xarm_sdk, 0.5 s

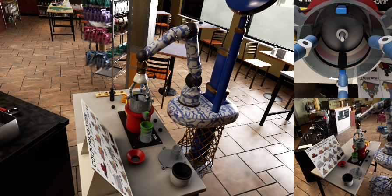R 441 1 260, -1 0 -100, 48 88 0, 87, tips 0 -51 147, 44 25 147, -45 26 149. Base. Camera 834 1052 878, -34 -80 -50, -94 34 9
arm.set_servo_cartesian([440.6, 1.3, 260.3, -179.7, -0.4, 151.6])
arm.set_gripper_position(520)
arm.move_thumb(0.0, -51.3, 146.9)
arm.move_index(44.0, 25.5, 147.0)
arm.move_middle(-45.3, 26.1, 148.9)
base.move(0.0, 0.0, 0.0)

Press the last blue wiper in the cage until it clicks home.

arm.set_servo_cartesian([435.8, 0.3, 276.6, -178.9, -1.0, 134.4])
arm.set_gripper_position(526)
arm.move_thumb(0.0, -51.8, 147.2)
arm.move_index(44.2, 25.4, 146.9)
arm.move_middle(-45.2, 26.5, 147.6)
base.move(0.1, -0.1, 0.0)
